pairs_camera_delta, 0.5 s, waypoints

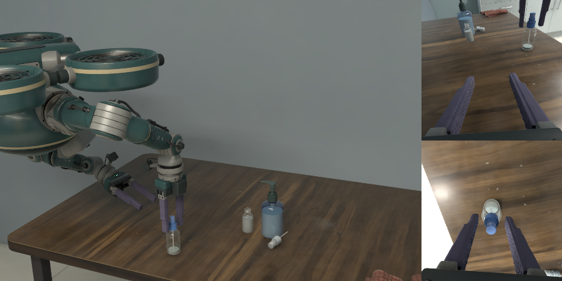R -102 226 1565, 2 95 31, 66 -25 71, 44. L -200 187 1776, 79 47 -39, -55 28 -79, 58. Camera 1539, -2 -95 -31

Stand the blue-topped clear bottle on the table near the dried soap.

R: position x=-1 y=-48 z=-16
